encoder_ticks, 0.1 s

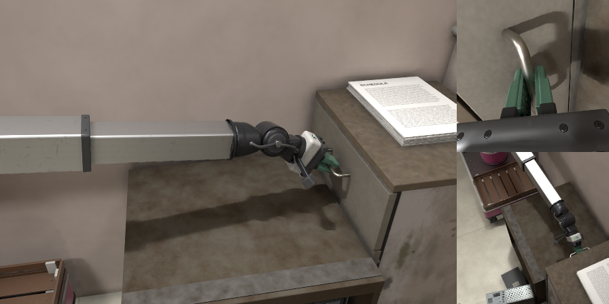R joints -7 81 273 274 -16 -22 -72, 1165 124 74, 87 0 -50, -50 -1 -87, 10. Camera 777 -639 665, 14 82 -56, 99 -17 0
1972,2970,273,274,1865,1798,1228,10

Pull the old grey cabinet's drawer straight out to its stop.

1970,2968,262,264,1861,1798,1238,0
